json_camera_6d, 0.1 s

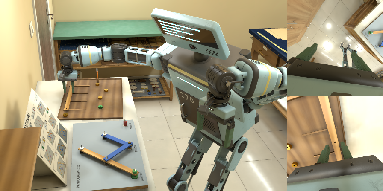R -447 -31 2178, -2 88 47, -100 1 -6, 36. L 230 130 1198, -2 88 47, -61 -38 70, 110. Base. Camera 1067, 1 -88 -47
{"right": {"position": [-0.447, -0.031, 2.178], "rotation": [0.057, 0.473, -0.879, -0.998, 0.012, -0.058], "gripper": 0.036}, "left": {"position": [0.230, 0.130, 1.198], "rotation": [-0.794, 0.277, -0.542, -0.608, -0.384, 0.695], "gripper": 0.110}, "base": [0.000, 0.000, 0.000]}

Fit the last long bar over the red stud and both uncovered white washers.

{"right": {"position": [-0.448, -0.015, 2.187], "rotation": [0.058, 0.473, -0.879, -0.998, 0.013, -0.058], "gripper": 0.036}, "left": {"position": [0.229, 0.130, 1.198], "rotation": [-0.794, 0.277, -0.541, -0.608, -0.384, 0.695], "gripper": 0.110}, "base": [0.000, 0.000, 0.000]}
